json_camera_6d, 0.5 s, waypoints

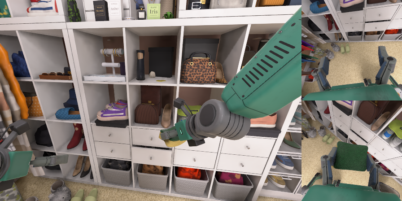R 82 119 456, -31 36 88, 91 -14 38, 71. L -316 174 367, -5 35 94, 100 -2 7, 116. Base. Head -14 20. Camera 420, 0 -94 -34
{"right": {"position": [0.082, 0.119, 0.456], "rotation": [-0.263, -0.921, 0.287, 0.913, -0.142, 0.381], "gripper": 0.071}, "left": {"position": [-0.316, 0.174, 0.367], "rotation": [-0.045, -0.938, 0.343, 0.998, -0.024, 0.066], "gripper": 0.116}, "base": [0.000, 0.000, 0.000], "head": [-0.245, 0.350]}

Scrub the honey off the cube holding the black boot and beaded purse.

{"right": {"position": [0.082, 0.119, 0.457], "rotation": [-0.263, -0.921, 0.288, 0.914, -0.142, 0.381], "gripper": 0.070}, "left": {"position": [-0.317, 0.174, 0.367], "rotation": [-0.044, -0.938, 0.343, 0.998, -0.023, 0.066], "gripper": 0.116}, "base": [0.143, 0.064, -0.191], "head": [-0.244, 0.350]}
